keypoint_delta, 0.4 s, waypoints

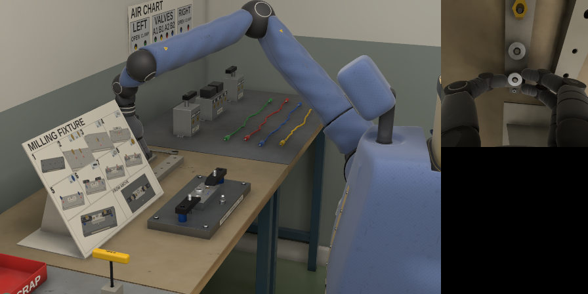R -279 744 1916, -3 100 2, 94 4 -34, 24, tips 0 -24 159, 15 22 160, -15 23 160. Base. Camera 766, 1 33 94, 100 -2 0

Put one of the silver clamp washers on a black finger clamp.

R500500500509501497490500504t500505500i500494500m500494500 B500500500
